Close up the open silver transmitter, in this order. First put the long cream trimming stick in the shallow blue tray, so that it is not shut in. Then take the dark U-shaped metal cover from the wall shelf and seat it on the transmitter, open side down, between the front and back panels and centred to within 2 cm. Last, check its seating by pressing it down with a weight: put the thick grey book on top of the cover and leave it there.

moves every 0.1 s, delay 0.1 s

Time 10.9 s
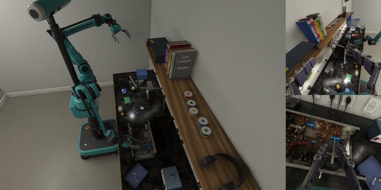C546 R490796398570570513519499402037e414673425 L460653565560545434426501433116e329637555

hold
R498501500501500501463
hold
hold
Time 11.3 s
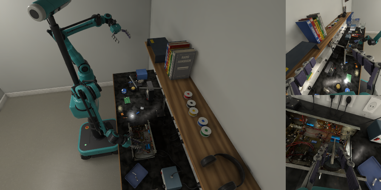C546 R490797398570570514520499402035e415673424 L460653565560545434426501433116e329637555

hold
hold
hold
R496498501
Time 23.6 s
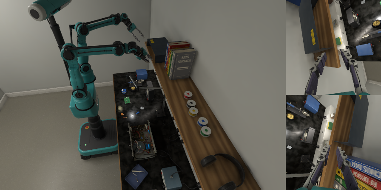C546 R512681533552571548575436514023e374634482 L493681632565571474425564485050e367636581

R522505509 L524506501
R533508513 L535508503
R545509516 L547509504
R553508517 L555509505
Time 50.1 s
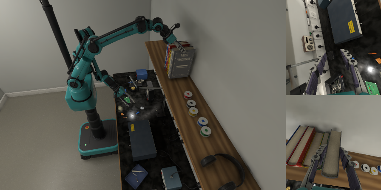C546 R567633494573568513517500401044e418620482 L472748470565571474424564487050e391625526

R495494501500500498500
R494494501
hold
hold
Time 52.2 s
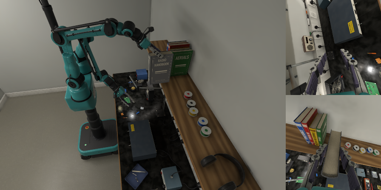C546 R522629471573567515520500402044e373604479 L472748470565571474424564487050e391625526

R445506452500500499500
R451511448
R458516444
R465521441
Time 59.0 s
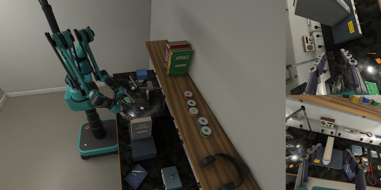C546 R480704408573567513518500402080e378606467 L472748470565571474425564487050e392626526

done
